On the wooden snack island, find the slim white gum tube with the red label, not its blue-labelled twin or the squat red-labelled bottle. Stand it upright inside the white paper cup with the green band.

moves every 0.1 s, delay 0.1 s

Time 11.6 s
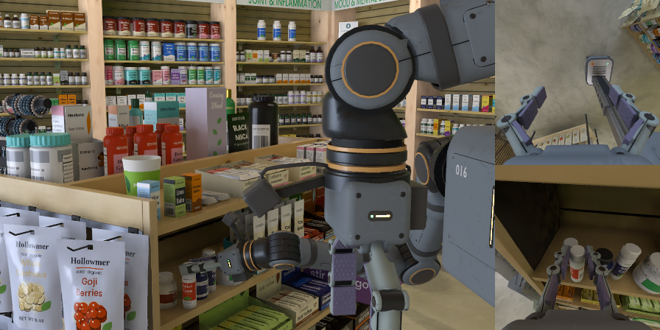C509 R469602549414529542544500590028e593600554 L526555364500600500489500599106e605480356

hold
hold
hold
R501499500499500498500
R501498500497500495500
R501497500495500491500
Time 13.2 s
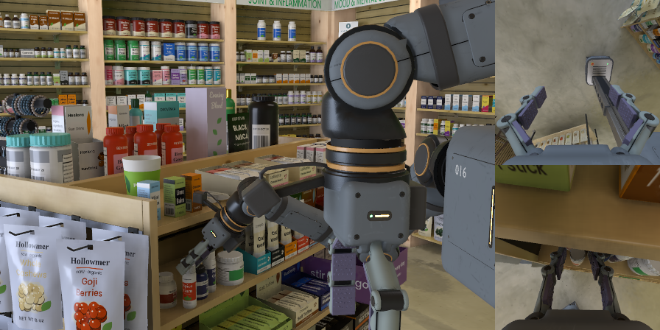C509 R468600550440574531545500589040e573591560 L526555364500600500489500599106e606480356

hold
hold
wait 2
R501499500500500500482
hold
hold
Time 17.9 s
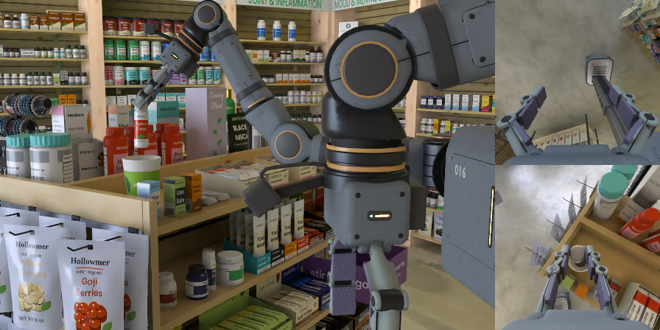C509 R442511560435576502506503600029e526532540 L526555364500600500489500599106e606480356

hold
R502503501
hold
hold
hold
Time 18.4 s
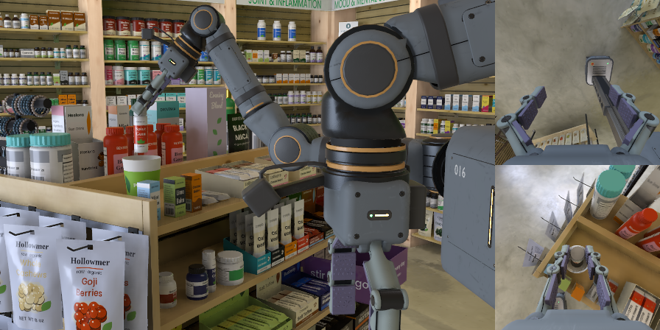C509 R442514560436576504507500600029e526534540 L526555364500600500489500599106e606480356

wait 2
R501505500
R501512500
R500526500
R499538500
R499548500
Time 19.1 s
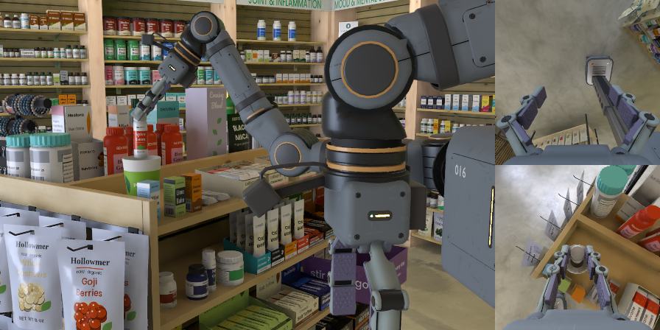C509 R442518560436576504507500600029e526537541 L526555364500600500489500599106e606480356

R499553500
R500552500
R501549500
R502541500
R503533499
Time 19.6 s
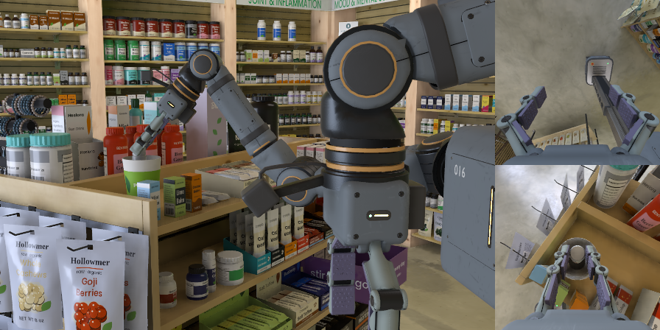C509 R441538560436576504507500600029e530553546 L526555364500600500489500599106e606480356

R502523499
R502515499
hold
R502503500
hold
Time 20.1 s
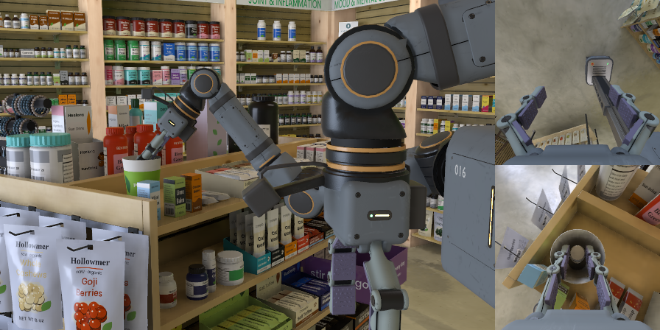C509 R441546560436576504507500600029e534560549 L526555364500600500489500599106e606480356

hold
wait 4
R502500499
hold
hold
hold
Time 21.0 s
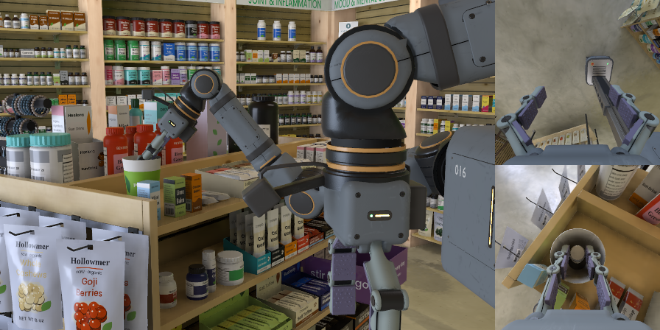C509 R441546560436576504507500600029e534561549 L526555364500600500489500599106e606480356

hold
R501500500500500500510
R501500500500500500506
hold
hold
R501498499
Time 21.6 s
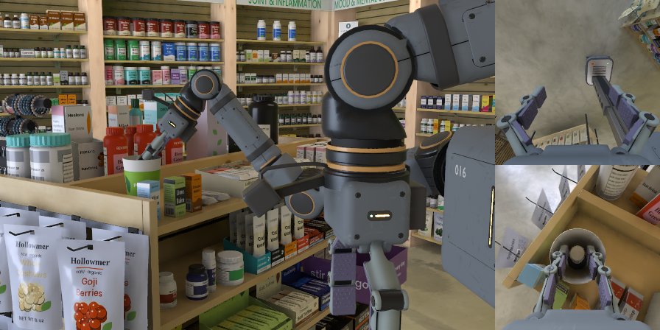C509 R441546560436576504507500600034e534561549 L526555364500600500489500599106e606480356

R502495499
R502490499
R502483500
R503476500
R504469500
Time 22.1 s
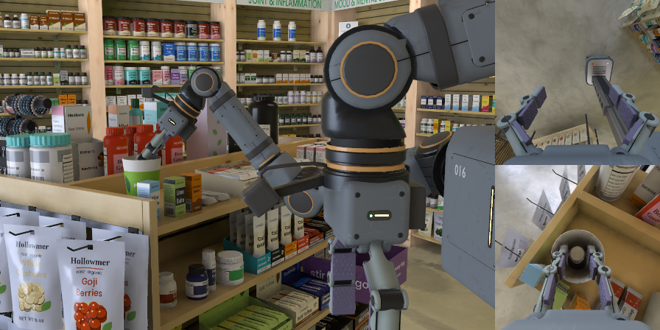C509 R441545560436576504507500600035e533559549 L526555364500600500489500599106e606480356

R506469499
R506473499
R506481499
hold
hold
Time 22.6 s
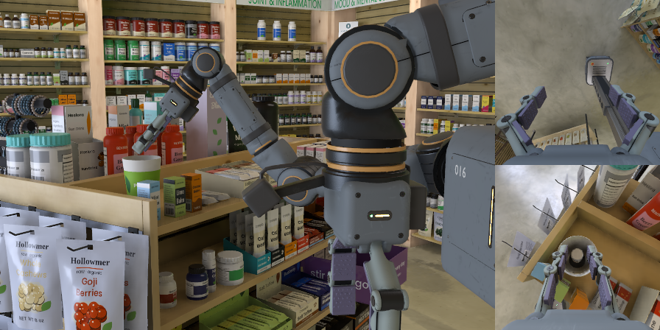C509 R442534560436576504507500600035e530553547 L526555364500600500489500599106e606480356

hold
hold
R505493500500500501540
R510486499500500503540
R521475498501500506540
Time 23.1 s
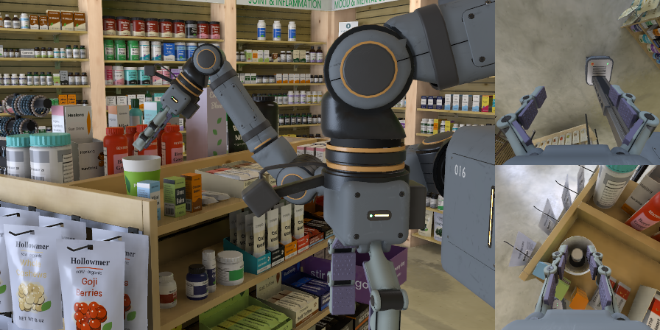C509 R443533560435576504507500600037e530552546 L526555364500600500489500599106e606480356

R532469497501500509540
R542468497501500510540
R546473497501500509539
R540481497500500506500
R531488497
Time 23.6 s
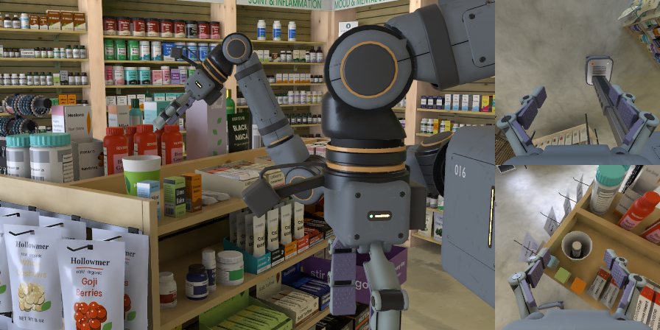C509 R455522559427568506507500600100e535554554 L526555364500600500489500599106e606480355

R518494497
R509498498
R504499498500500500500
hold
hold
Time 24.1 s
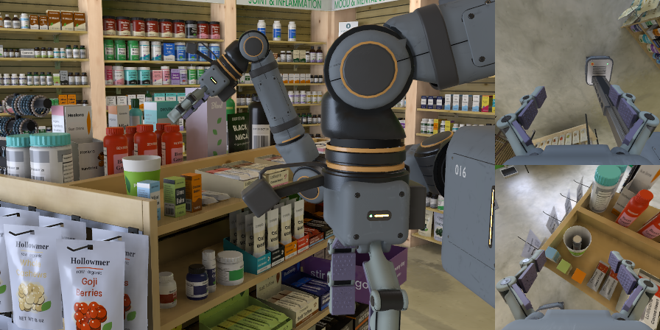C509 R461521559426567505507500600106e540554559 L526555364500600500489500599106e606480356

hold
hold
hold
hold
hold
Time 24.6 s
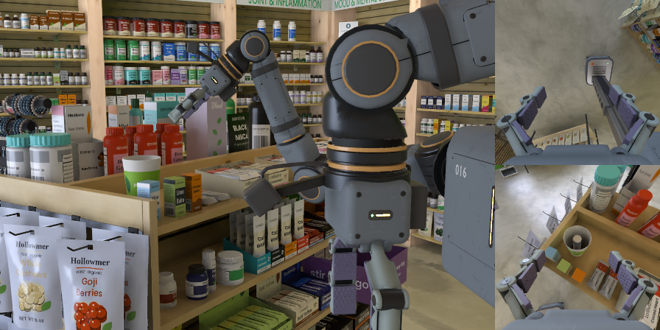C509 R461521559426567506508500600106e540554560 L526555364500600500489500599106e606480356

R501499500
hold
hold
hold
hold
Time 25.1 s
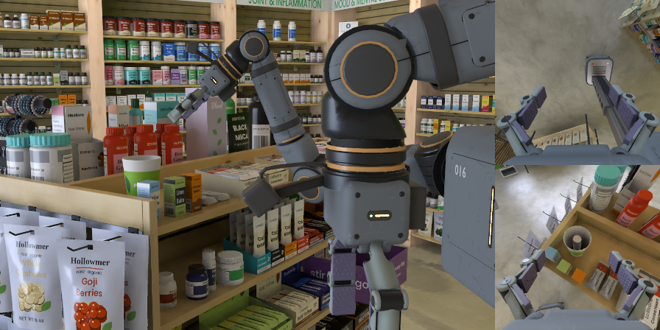C509 R461521559426567505508500600106e540554560 L526555364500600500489500599106e606480356

hold
hold
hold
hold
hold
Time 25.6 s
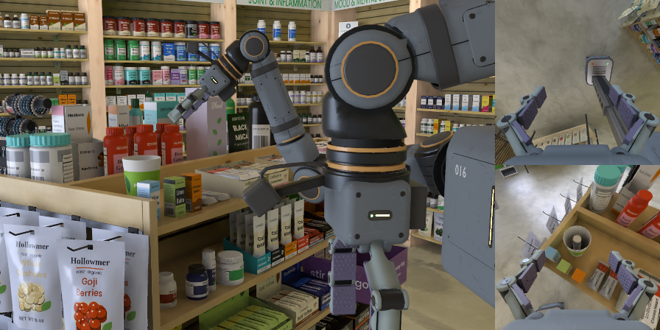C509 R461521559426567506508500600106e540554560 L526555364500600500489500599106e606480356

done
